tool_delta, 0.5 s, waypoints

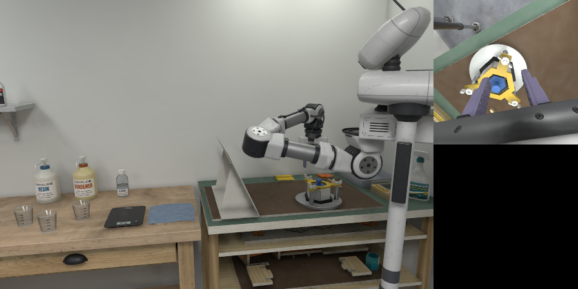R 394 387 1384, 0 100 0, -99 0 12, 50. Base. Camera 1416, -1 21 98, 100 3 0

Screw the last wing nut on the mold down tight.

done
